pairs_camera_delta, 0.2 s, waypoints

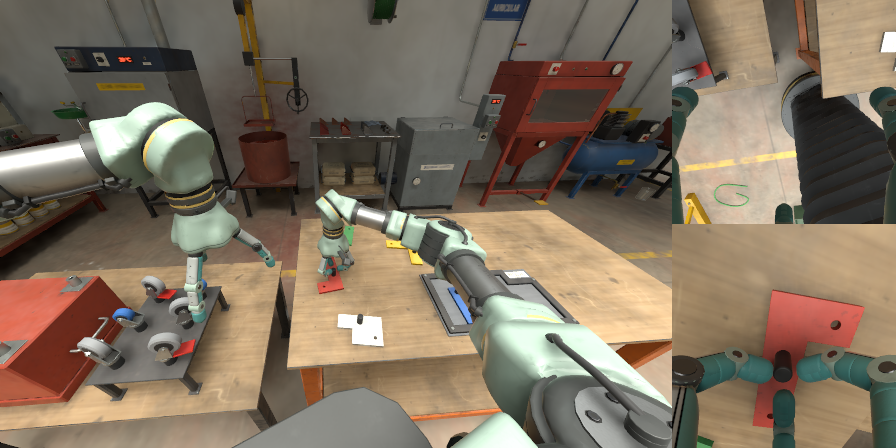R -9 149 732, 0 81 58, -99 -6 9, 22, tips 0 -18 132, 17 10 133, -17 10 132. L -207 94 418, 0 81 58, 91 -24 34, 142, tips 0 82 147, 71 -41 147, -71 -41 147. Base. Head -24 35. Camera 583, 0 -81 -58

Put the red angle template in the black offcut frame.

R: position x=+0 y=+15 z=+11 rotation rx=+0.4 ry=+0.4 rz=+0.3 grip=-7 thumb thumb_x=+0 thumb_y=+2 thumb_z=+1 index index_x=-4 index_y=-3 index_z=+0 middle middle_x=+4 middle_y=-2 middle_z=+1 | L: position x=+0 y=+0 z=+0 | base forward=+0 left=+0 turn_left=+0.0
